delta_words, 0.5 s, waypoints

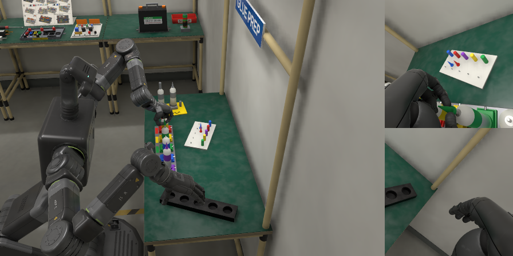R -33 875 787, 0 100 0, 98 0 20, 96, tips 15 -12 123, 21 106 124, 4 106 125, -13 107 122, -28 104 102. L -133 990 1363, 0 100 4, -75 2 -66, 3, tips 18 -33 107, 19 -57 108, 7 -45 63, -10 -43 56, -22 -42 51. Base. Camera 1898, 0 60 80, 100 0 0

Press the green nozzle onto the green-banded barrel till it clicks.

R down 1 near 1 L right 1 down 5 away 1 tipaway 3 tipleft 1 close 3t501495497i501507496m500500500r500500500l501501501 B500500500
